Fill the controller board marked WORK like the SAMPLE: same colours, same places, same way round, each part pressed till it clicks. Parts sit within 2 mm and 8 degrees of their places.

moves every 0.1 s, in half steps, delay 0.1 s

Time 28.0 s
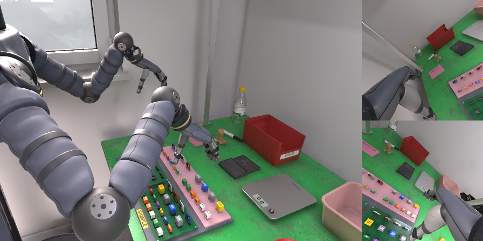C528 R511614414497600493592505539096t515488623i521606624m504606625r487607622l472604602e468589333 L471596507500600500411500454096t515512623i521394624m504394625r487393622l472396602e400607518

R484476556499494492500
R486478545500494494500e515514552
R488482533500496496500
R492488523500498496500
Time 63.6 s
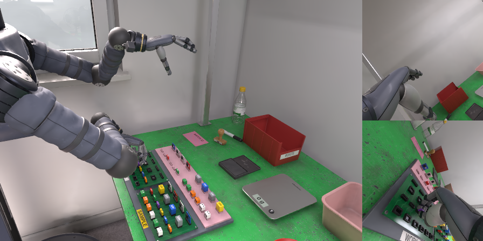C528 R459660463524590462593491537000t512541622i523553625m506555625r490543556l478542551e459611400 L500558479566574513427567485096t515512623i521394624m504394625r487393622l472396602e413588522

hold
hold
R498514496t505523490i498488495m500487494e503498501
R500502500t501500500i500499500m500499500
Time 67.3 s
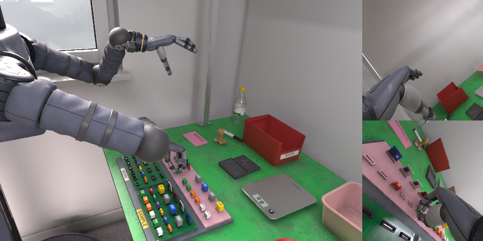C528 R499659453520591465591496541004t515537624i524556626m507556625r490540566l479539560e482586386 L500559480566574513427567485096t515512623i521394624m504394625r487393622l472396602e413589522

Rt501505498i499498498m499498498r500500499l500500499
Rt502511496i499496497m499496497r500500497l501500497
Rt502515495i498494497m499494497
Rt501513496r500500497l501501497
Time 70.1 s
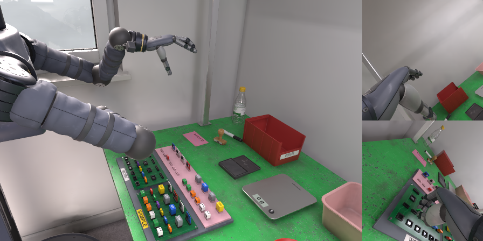C528 R456656470512597481591496541001t515539624i523555625m506555625r490543556l478541551e472596402 L500559480566574513427567485096t515512623i521394624m504394625r487393622l472396602e413588522

hold
hold
hold
R498506501499500498500t501518493i499491497m500490495
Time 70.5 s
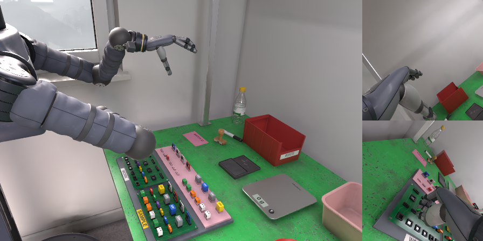C528 R456656470513597481591496541001t514539624i523555625m506555625r490543556l478542551e472596402 L500559480566574513427567485096t515512623i521394624m504394625r487393622l472396602e413588522

R498512501498498496500t502522491i498489496m499489494
R498512501497500497500t502523490i498488495m499488493
R498510501497502497500
R497510503487504495500
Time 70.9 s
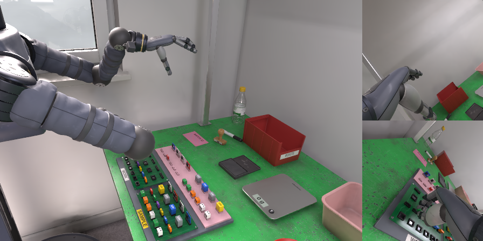C528 R456657470514597480591495542000t514539624i523554625m506554625r490543556l478542551e471597403 L500559480566574513427567485096t515512623i521394624m504394625r487393622l472396602e413588522

R494512507475504491500
R492514508472504490500
R493516505477504492500
R496514500488502496500
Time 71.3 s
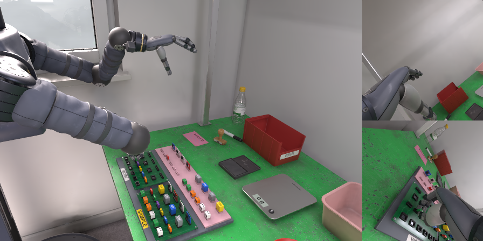C528 R456658471519592466592495539000t513539623i524553625m506555624r490543556l478542551e467598411 L500558480566574513427567485096t515512623i521394624m504394625r487393622l472396602e413588522

hold
R498510496498500501500
Rt505522490m499487494
Rt506527487i496487494m499485492
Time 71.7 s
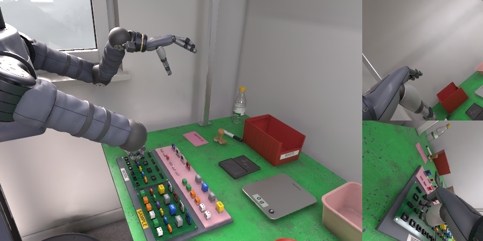C528 R456658471521590461592495539000t513540623i524553625m506555624r490543556l478542551e465598414 L500559479566574513427567485096t515512623i521394624m504394625r487393622l472396602e413589522

R497512497502504499500t508540476i495480490m498478488
R496514495503506497500t509542474i495478489m496477487
R498518494501506497500t509542473i496478488m496477486e487520495
R497522493t510541473i496477488m498476485e485524489
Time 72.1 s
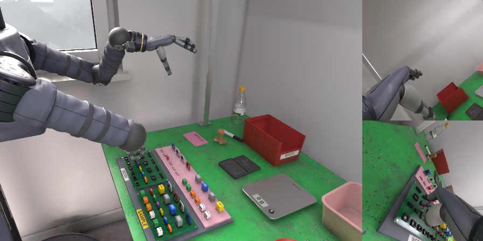C528 R456659471522590462593493536000t512541623i522553625m507555625r490543556l478542551e464598414 L500559480566574513427567485096t515512623i521394624m504394625r487393622l472396602e413589522

R497528493m497477486e486524486
R496532491e488524486
hold
R496524491
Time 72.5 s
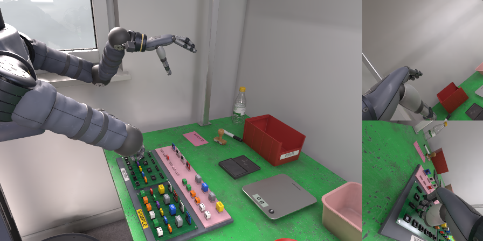C528 R456660471523590462593491535000t512542622i523553625m507556625r490543556l478542551e462602413 L500558479566574513427567485096t515512623i521394624m504394625r487393622l472396602e413589522

hold
hold
R498512494t505522490i498488495m498487494e494512492
R500502500t500499500i500499500m500499500e495510493
R500500500t500499500i500501500m500501500
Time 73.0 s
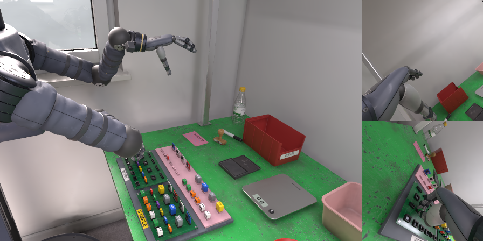C528 R456660471523590462593491535000t512542622i523554625m506556625r490543556l478542551e461603412 L500558480566574513427567485096t515512623i521394624m504394625r487393622l472396602e413589522

R499496498t500498500i500503500m501503500
R499482498t500498499i500504499m500504499
R503466501t501495500i500505500m500504499r500499502l500499501e522468511
R514454503500498500500t502495501r500497503l501498505e534450514
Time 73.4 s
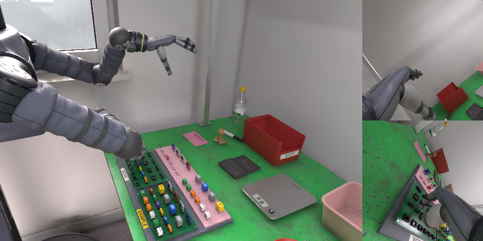C528 R456658471522590461593493535005t512538623i523557625m507559626r490543556l478542551e461603412 L500559480566574513427567485096t515512623i521394624m504394625r487393622l472396602e414589522

R533448506m500501500r500498506l500499503e539446506
R560460510502496504500t502498501i501501500r500499504l501498505e541454490
R583474513502494504500l501499504e540462477
R597490514502494504500t501499501r500500502e535468475
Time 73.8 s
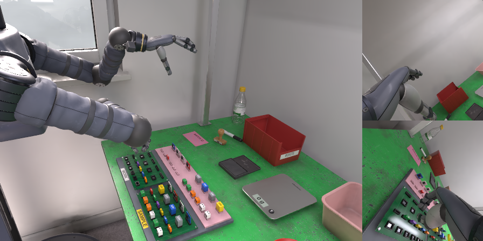C528 R463649472522590462593493537013t514533624i523561625m507562625r490540561l478540555e469593413 L500558480566574513427567485096t515512623i521394624m504394625r487393622l472396602e413588522

R599500513502494504500r500500502l500500502e527474476
R588516514502496504500r500500502e518484480
R572532511502496504500r500500502l500500501
R544544508r500500502
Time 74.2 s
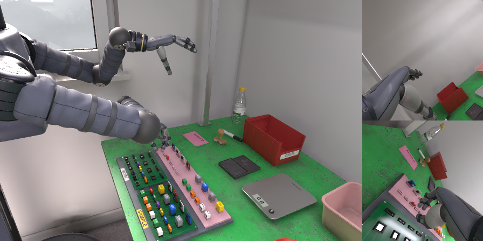C528 R483649475520591463591496540015t514532625i524561625m507562625r490540564l478539559e475587408 L500558480566574513427567485096t515512623i521394624m504394625r487393622l472396602e413588522

R520546502502498499500r500500502e487526495
R503536501
R498522501
R498512501
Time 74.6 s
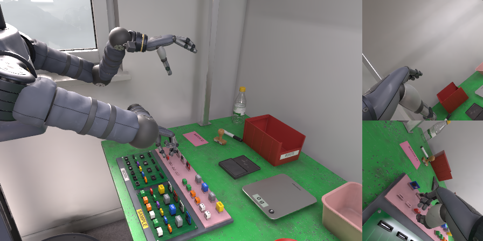C528 R489657476520591464591496542015t514532625i524561625m507562625r490540566l478539559e473591407 L500559480566574513427567485096t515512623i521394624m504394625r487393622l472396602e413588522

R500508500
hold
hold
hold
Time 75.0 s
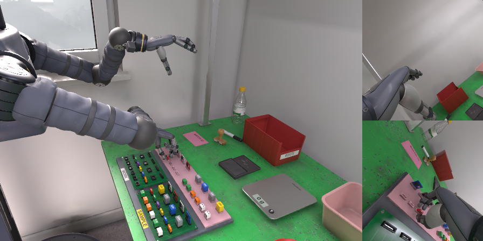C528 R489659477520591464591496542015t514532625i524561625m507562625r490540566l478539559e473592407 L500559480566574513427567485096t515512623i521394624m504394625r487393622l472396602e413588522

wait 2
Rt501506500i500495500m500496500
hold
Rt500506500i500495500m500495500
Rt500505500i500495500m500495500
Rt500505500i500495500m500495500
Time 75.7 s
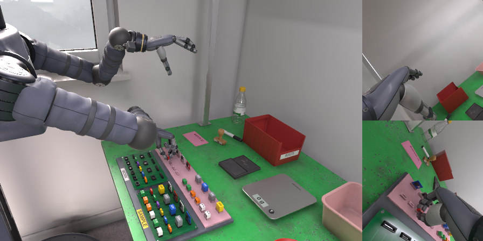C528 R489659477520591464591496542005t515537625i524557625m507558625r490540566l478539559e473592407 L500559480566574513427567485096t515512623i521394624m504394625r487393622l472396602e413588522

Rt500504498i499498499m499499499
R499500498t501509496i498497498m499498498r500500498l500500499
Rt502515494i498495497m499495497r500500497l501500497
Ri499493497m500494497r500500497
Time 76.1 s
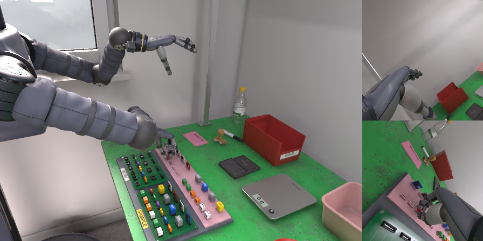C528 R489659476520591464591496542002t515539624i524555626m506556625r490540566l478539559e473592407 L500559480566574513427567485096t515512623i521394624m504394625r487393622l472396602e413588522

Rr500500497l501501497
R500496500t501513495r500500497
R500488500r500500497l500500498
R500474500r500500497l500500498
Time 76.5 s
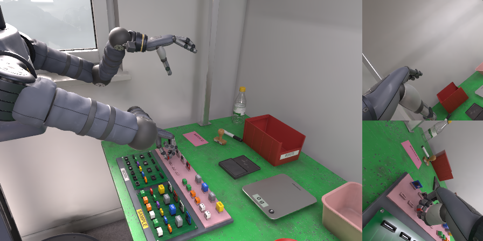C528 R489659476520591464591496542001t515540624i524555625m507556625r490540561l479540555e473592407 L500559480566574513427567485096t515512623i521394624m504394625r487393622l472396602e413588522

R497462499
R478464500r500501497l500501498
R449478502
R419492503e485510521
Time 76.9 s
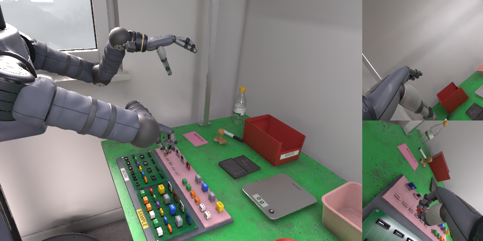C528 R487652476521591465591496542001t515540624i524555625m507556625r490540558l479540553e474589406 L500559480566574513427567485096t515512623i521394624m504394625r487393622l472396602e413588522

R400498504r499501499l500501499e477516529
R398500503501500502500e471522529
R399500503503500503500e467526525
R414504501508500503500m499494497r500501499l500500499e471526514
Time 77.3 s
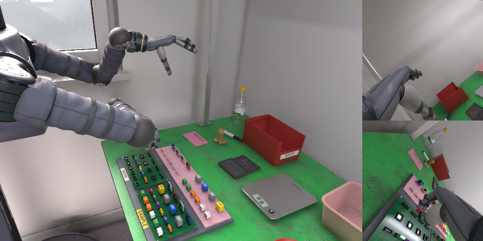C528 R468651477520592465591496542001t515540624i524555625m507556625r490542557l478542552e470593411 L500559480566574513427567485096t515512623i521394624m504394625r487393622l472396602e414589522

R435510499516500507500e481524497
R460516497519500509500
R485518495519500509500
R498516496515500509500
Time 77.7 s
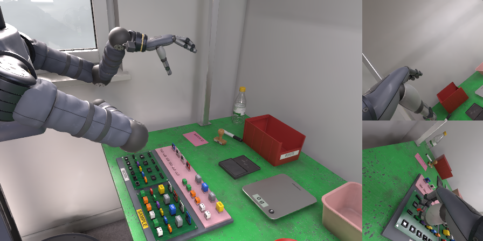C528 R453653477516595475591495542001t515540624i524555625m506556625r490542556l478542551e466598411 L500558480566574513427567485096t515512623i521394624m504394625r487393622l472396602e413588522

R502508499
R500504500
hold
hold
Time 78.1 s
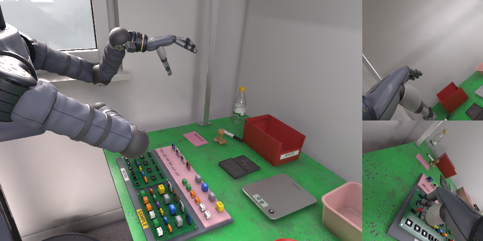C528 R453655477512597481591496541001t515540624i524555625m506556625r490542556l478542551e467600408 L500559480566574513427567485096t515512623i521394624m504394625r487393622l472396602e413588522

hold
hold
hold
hold
